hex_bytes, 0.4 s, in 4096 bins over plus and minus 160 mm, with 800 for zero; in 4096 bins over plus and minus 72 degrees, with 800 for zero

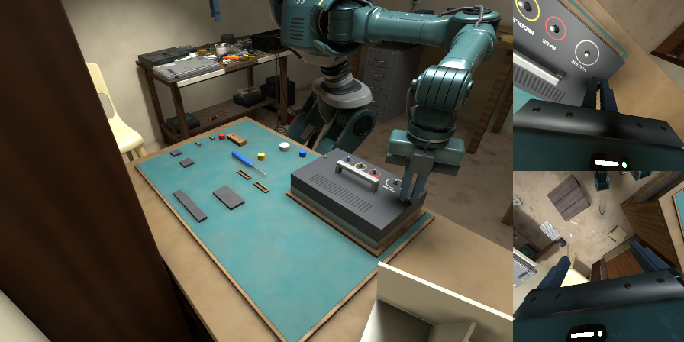R -167 170 1270, 0 100 0, 24 0 -97, 110. L 270 387 437, -1 100 -1, 89 0 -45, 8. Base. Camera 477, -4 58 81, 100 6 0

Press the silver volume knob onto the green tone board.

8008008008008008000007FF8007A67FE8017D2D00800800800
